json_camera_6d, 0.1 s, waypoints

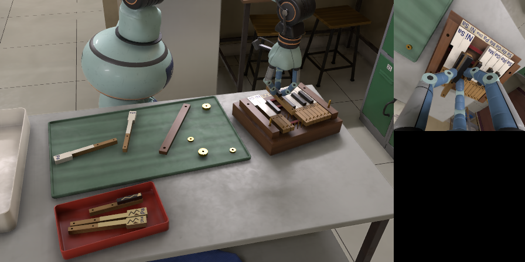R 236 -122 1236, -6 75 66, 90 -25 36, 15, tips 0 -13 148, 14 9 147, -13 9 147. Base. Camera 818, 1 -78 -63
{"arm": {"position": [0.236, -0.122, 1.236], "rotation": [-0.437, -0.609, 0.661, 0.898, -0.249, 0.364], "gripper": 0.015, "thumb": [0.000, -0.013, 0.148], "index": [0.014, 0.009, 0.147], "middle": [-0.013, 0.009, 0.147]}, "base": [0.000, 0.000, 0.000]}

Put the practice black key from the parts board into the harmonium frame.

{"arm": {"position": [0.249, -0.116, 1.240], "rotation": [-0.461, -0.560, 0.688, 0.887, -0.278, 0.367], "gripper": 0.000, "thumb": [0.000, 0.001, 0.140], "index": [0.007, -0.002, 0.142], "middle": [-0.008, -0.001, 0.143]}, "base": [0.000, 0.000, 0.001]}
